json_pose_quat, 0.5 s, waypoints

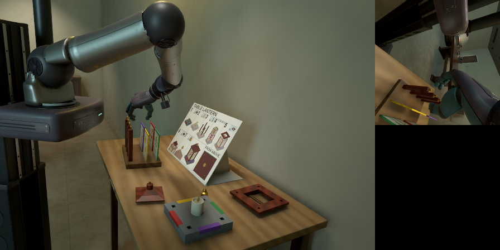R 224 327 1045, -16 56 -81, -96 -26 0, 41, tips 15 19 124, 23 75 125, 7 75 125, -10 40 66, -21 39 60. Base. Camera 507 -671 1294, -8 96 -26, 99 10 7
{"arm": {"position": [0.224, 0.327, 1.045], "rotation": [0.184, -0.756, 0.578, 0.245], "gripper": 0.041, "thumb": [0.015, 0.019, 0.124], "index": [0.023, 0.075, 0.125], "middle": [0.007, 0.075, 0.125], "ring": [-0.010, 0.040, 0.066], "little": [-0.021, 0.039, 0.060]}, "base": [0.000, 0.000, 0.000]}

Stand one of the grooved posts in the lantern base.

{"arm": {"position": [0.169, 0.367, 1.013], "rotation": [0.169, -0.796, 0.516, 0.267], "index": [0.023, 0.074, 0.126], "ring": [-0.010, 0.040, 0.067]}}
